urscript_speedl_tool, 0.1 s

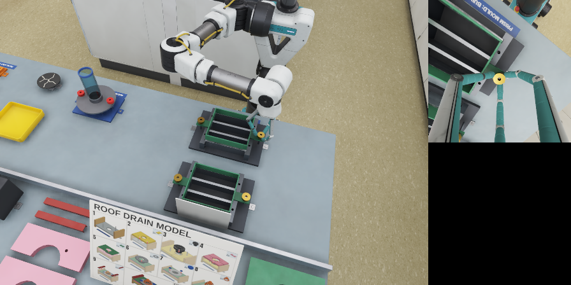R 230 937 682, 0 100 0, 97 0 -22, 25, tips 0 -20 198, 16 10 199, -15 10 199. Base. Camera 1861, 4 83 56, 100 -5 0

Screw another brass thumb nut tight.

speedl(in_tool([0.001, -0.002, -0.011, -0.01, 0.01, -2.07]), a=5)
rq_move(216)
set_thumb([0.000, -0.014, -0.002])
set_index([0.007, 0.010, 0.003])
set_middle([0.000, 0.000, 0.000])
set_base([0.000, 0.000, 0.00])
